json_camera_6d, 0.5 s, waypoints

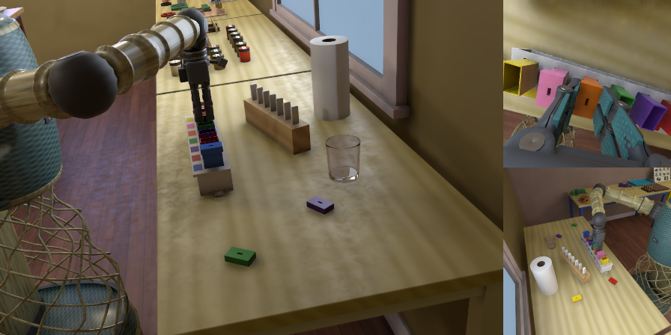R -131 -152 1418, 10 89 45, 17 43 -89, 30. Camera 604, -11 -89 -45
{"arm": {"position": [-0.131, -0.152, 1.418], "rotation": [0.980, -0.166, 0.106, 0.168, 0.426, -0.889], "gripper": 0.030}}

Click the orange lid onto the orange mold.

{"arm": {"position": [-0.131, -0.150, 1.418], "rotation": [0.981, -0.164, 0.107, 0.169, 0.428, -0.888], "gripper": 0.044}}
